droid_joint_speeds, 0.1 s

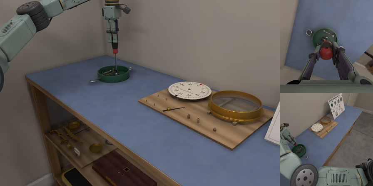R joints -48 109 80 56 79 108 47, 821 193 208, 0 0 -100, -86 -52 0, 31. Torso joints 618. Base. Camera 201 -767 444, 56 71 -42, 77 -63 -3

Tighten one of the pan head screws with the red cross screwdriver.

[-0.01, 0.05, 0.09, -0.01, -0.09, -0.07, -2.02, 0.82, 0.000, 0.000, 0.000, 0.00]
